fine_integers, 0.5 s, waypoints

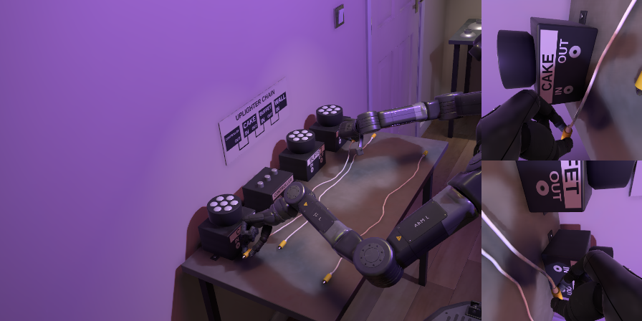R 619 -306 66, 5 -72 -69, 100 7 0, 1, tips 15 36 124, 15 60 126, 6 44 65, -10 40 57, -21 40 52. L 627 427 64, 8 72 -69, -99 10 -1, 1, tips 15 -35 124, 16 -59 126, 6 -44 67, -10 -40 59, -21 -39 53. Base. Camera -81 1257 962, 56 -68 -48, -81 -56 -14
61864,-30572,6592,16794,17958,-7099,107,1492,3599,12441,1548,5997,12588,647,4414,6539,-974,4042,5740,-2144,4027,5221,62699,42709,6359,-16427,18163,6928,141,1489,-3520,12435,1550,-5927,12627,635,-4395,6716,-965,-3984,5912,-2097,-3925,5323,0,0,0

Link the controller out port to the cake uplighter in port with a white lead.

61571,-19984,7542,12608,20421,-5361,30,1592,4399,12141,1748,5098,12288,647,4514,6339,-974,4242,5640,-2113,4047,5204,62187,41814,7437,-12209,20588,5160,49,1596,-4712,12030,1703,-4698,12227,643,-4507,6249,-1062,-4159,5663,-2066,-4020,5199,5,15,-2
